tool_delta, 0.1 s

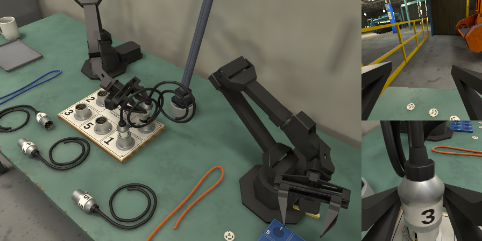R -111 677 791, 81 45 -38, -41 -3 -91, 39. L 246 564 299, -43 6 -90, -88 20 43, 66. Camera 794, 0 68 73, 100 -1 0

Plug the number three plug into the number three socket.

R500500500500500500495 L500500500
